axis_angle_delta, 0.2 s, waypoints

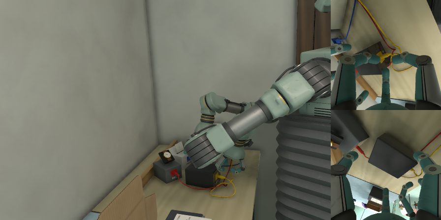R 490 200 124, 4 27 -96, -96 -27 -12, 135, tips 0 -75 147, 65 38 147, -65 38 147. L 378 174 83, 41 -7 -91, -87 -34 -37, 29, tips 0 22 133, 20 -11 133, -20 -11 133. Base. Camera -282 1076 625, 73 -65 -24, -68 -73 -8

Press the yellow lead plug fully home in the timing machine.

right position: 1.6 -2.5 4.3; rotation: 0.00 0.49 -0.87 5.2; gripper: 11.3; thumb: 0.0 1.0 0.0; index: -1.0 -0.6 0.0; middle: 1.0 -0.5 0.0
left position: 0.4 -1.2 0.0; rotation: -0.15 0.10 0.98 0.5; gripper: 2.9; thumb: 0.0 0.1 0.1; index: 0.0 0.0 0.0; middle: 0.0 0.0 0.0
base: 0.0 0.0 0.0
